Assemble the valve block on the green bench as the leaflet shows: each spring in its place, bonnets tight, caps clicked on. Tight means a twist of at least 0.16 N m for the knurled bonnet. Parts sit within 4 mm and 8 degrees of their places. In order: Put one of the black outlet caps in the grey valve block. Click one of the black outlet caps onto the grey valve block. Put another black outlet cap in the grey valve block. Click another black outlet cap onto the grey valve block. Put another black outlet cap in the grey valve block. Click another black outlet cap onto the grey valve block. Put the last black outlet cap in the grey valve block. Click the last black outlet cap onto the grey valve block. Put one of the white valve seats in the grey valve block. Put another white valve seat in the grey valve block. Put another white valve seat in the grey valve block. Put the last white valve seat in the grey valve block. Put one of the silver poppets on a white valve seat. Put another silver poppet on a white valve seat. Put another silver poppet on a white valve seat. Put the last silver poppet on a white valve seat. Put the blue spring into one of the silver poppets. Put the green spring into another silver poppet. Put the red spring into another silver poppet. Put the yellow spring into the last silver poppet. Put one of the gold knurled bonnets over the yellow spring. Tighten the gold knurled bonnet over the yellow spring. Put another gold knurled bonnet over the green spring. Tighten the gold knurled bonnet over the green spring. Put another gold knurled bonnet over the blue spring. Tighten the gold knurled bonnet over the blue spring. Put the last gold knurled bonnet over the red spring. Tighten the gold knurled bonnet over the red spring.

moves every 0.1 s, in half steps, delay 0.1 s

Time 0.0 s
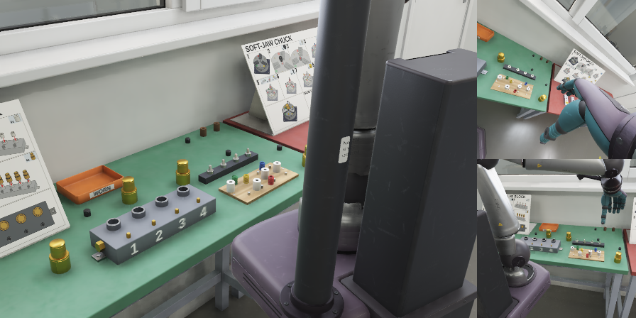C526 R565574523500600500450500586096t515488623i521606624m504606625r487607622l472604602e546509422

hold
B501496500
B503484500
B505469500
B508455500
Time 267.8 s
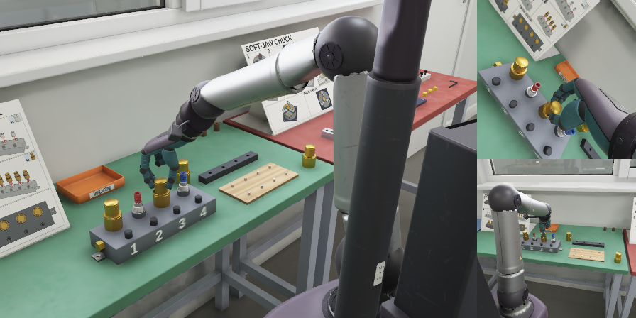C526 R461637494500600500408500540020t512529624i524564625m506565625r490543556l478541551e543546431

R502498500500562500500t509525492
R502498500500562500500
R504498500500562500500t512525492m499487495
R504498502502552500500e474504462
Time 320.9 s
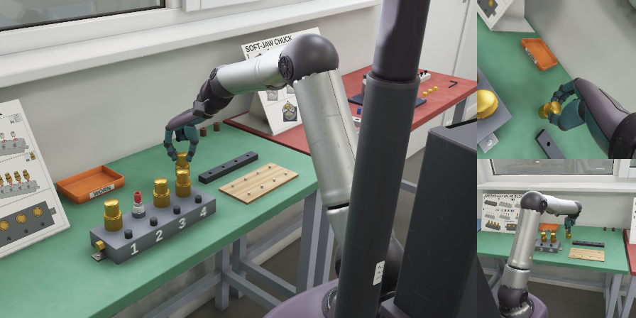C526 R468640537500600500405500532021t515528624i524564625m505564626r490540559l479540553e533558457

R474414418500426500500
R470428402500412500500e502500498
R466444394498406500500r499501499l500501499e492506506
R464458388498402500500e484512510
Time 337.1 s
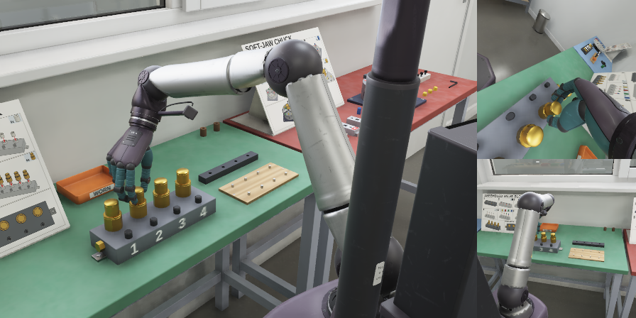C526 R450637482500600501467501406033t515523625i524570626m507571626r490540566l479539560e524562458

R502498500498400498500
R502498500498444498500
R504498500
hold
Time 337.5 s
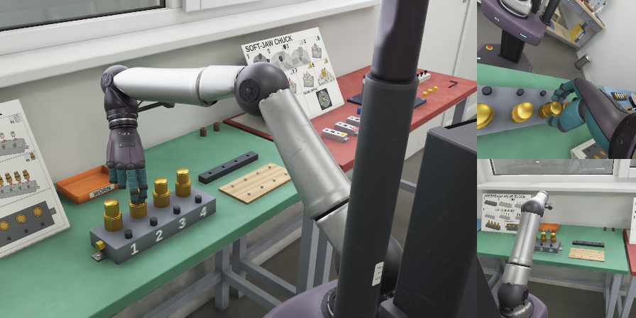C526 R450636482499600500528500404033t515523625i524570626m507571626r490540566l479539560e513572463

hold
Rt500504500i499494500m500496500
R502498500500502500500t500506500i499493500m500494500
R502498500500506500500t500506500i500493500m500494500
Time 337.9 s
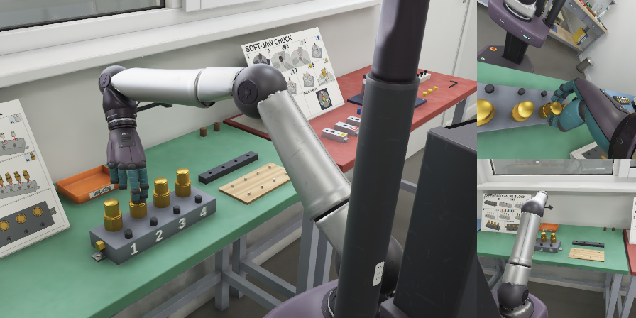C526 R450636482500600500530500405028t515525625i524567626m507569626r490540566l479539560e513573463

R502498500500512500500t500501500i500493500m500494500
R504498498500524500500t500504499i500496499m500498499
R504500500500536500500t501509498i499495498m499497498r500501498l500501498
R502500500500560500500t502515496i499494497m499495497r500500497l500500497
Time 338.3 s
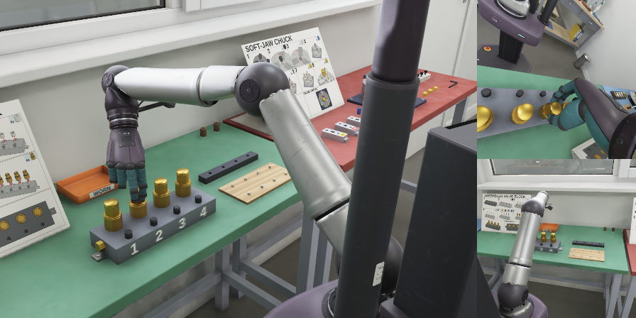C526 R450636482500600500521500402023t514526625i524563626m507565626r490540566l479539560e514572463

R502498500500582500500r500500497l501500497
R502498498500606500500r500500497l501500497e562438464
R502498498500622502500i498493498r500500497
R502498500500632502500r500500497l500500498
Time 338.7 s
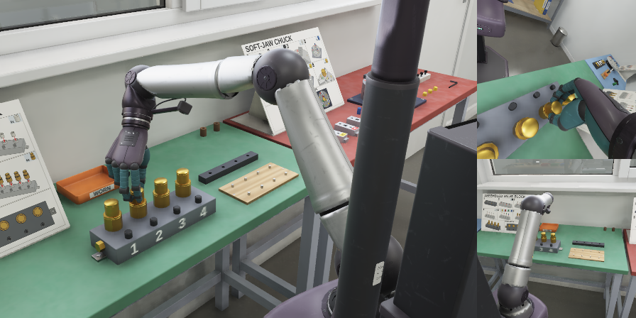C526 R450637482501600500472500404021t514528624i525563625m506565625r490540562l479539556e521565461

R502498500502636502500r500500497l500500498
R502498500502636500500
R504498500502636500500t503513497r500501497l500501498
R504498500500630502500
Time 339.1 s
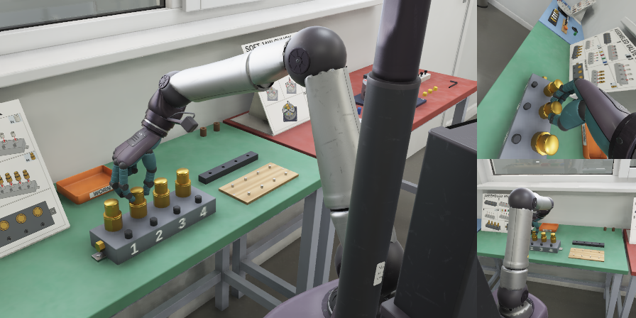C526 R450637482501600500412501453021t514528624i524563625m506565625r491540559l479539553e533553448

R504498500502622502500
R504498500502608502500r499501499l500501499
R504498500502594500500
R502498500502584500500
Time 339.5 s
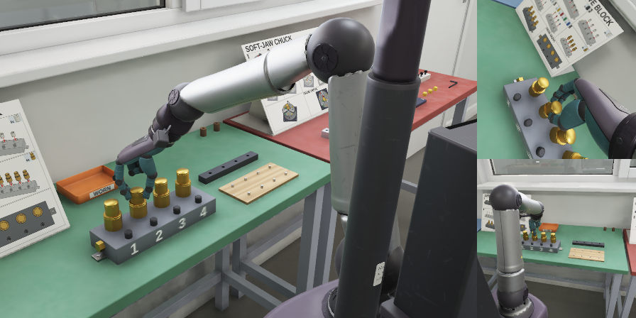C526 R450637482501600499402501522021t514529624i524564626m506565625r490541557l478541552e540546432

R502498500502580500500t503511497i498491497m500494498r500502499l500501499
R502498500502578500500
R502498500502580500500
R502498500502580498500e456510442
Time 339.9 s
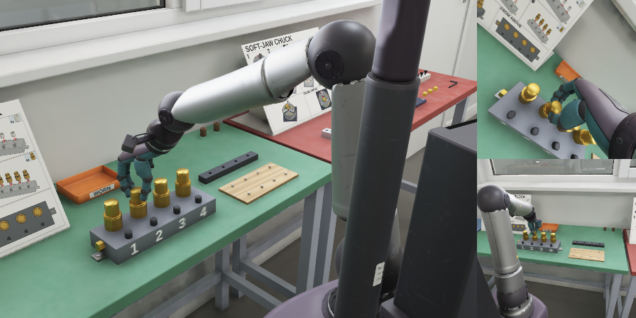C526 R450637482500600499423500564021t515529624i524565626m506565625r490543556l478542551e539545423

R502498500502592498500
R502498500502606498500
R504498502502620500500
R504498502502630500500
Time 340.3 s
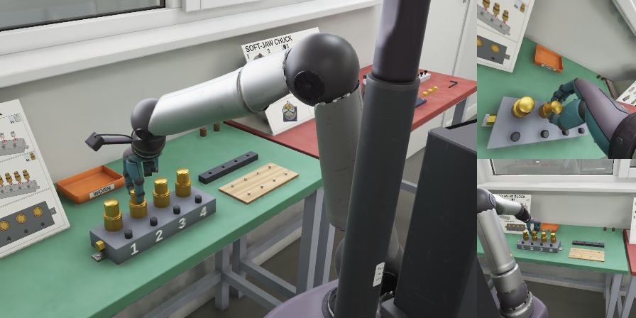C526 R450637482500600499469501595021t516528624i524564625m506565625r490543556l478542551e530548413

R504496500502634500500
R502498500502636500500
R502498500500636500500t500513497i499492498m500497499
R502498500500638500500
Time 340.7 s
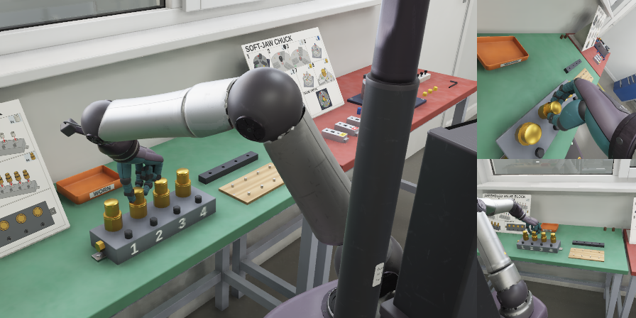C526 R450637482499600500546500589021t516527624i524564625m506564625r490543556l478542551e511558405

R504498498498638500500
R504498498498638500500
R504498498496612500500
R504498500496568498500
